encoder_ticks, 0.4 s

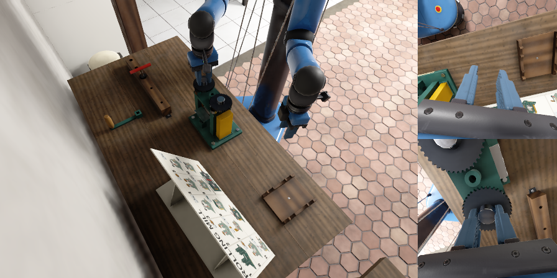R joints -44 26 82 0 -108 147, 444 138 209, 0 0 -100, 97 -23 0, 27. L joints 45 3 112 0 -114 -70, 334 470 191, 0 0 -100, 42 91 0, 33. Torso joints 833. Base. Camera 796 718 880, -28 -45 -85, -83 55 -1
1544,2348,2978,2045,816,3725,27,2561,2079,3319,2050,748,1250,33,833,0,0,2048

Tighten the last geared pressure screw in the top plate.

1544,2346,2980,2049,817,3752,41,2561,2079,3318,2050,748,1250,32,833,0,0,2048
